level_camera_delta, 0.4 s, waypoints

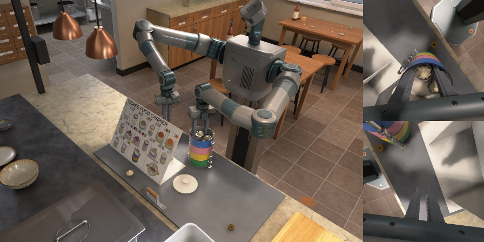R -43 923 1272, 0 100 0, -96 0 -29, 14. L 134 924 1162, 0 100 0, 96 0 28, 49. Base. Camera 1102, 3 59 81, 100 -4 0

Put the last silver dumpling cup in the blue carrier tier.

R500500500500500500500 L502500499500499499500 B500500500
